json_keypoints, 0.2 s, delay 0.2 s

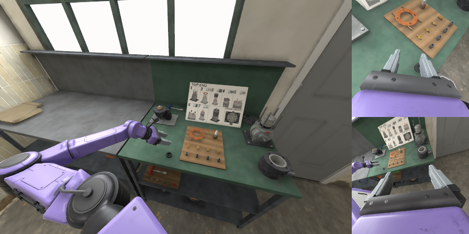R 314 -277 397, 66 56 -50, 53 -82 -21, 94. L 414 412 93, 69 -32 -65, -43 -91 -1, 53. Head 43 38. Camera 113 59 608, 58 54 -61, 68 -73 0
{"right": {"points": [234.8, -344.2, 457.1, 284.0, -230.5, 409.2, 344.9, -324.0, 385.7]}, "left": {"points": [331.1, 450.3, 170.5, 398.6, 378.9, 92.6, 429.6, 444.7, 93.0]}, "head": [0.749, 0.655]}

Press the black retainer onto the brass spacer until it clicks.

{"right": {"points": [234.8, -344.0, 457.1, 284.2, -230.4, 409.2, 345.0, -323.9, 385.7]}, "left": {"points": [315.4, 424.6, 140.6, 369.8, 342.8, 62.8, 411.0, 402.7, 62.5]}, "head": [0.747, 0.655]}
